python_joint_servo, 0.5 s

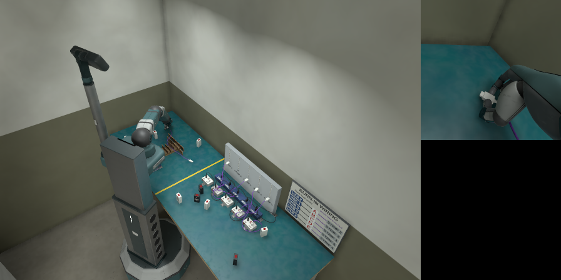R joints -25 93 46 1 24, 709 332 8, -2 26 -97, 99 11 0, 6, tips 18 29 107, 18 56 109, 6 45 63. Torso joints 819. Base. Camera -910 -988 1617, 67 37 -65, 49 -87 1
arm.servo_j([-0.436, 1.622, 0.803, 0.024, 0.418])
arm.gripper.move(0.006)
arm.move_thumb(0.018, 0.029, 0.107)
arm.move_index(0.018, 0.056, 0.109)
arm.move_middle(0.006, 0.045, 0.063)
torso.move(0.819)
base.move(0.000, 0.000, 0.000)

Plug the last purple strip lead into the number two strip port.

arm.servo_j([-0.436, 1.570, 0.863, 0.016, 0.418])
arm.gripper.move(0.005)
arm.move_thumb(0.017, 0.028, 0.105)
arm.move_index(0.019, 0.051, 0.106)
arm.move_middle(0.006, 0.045, 0.066)
base.move(0.000, 0.000, 0.001)
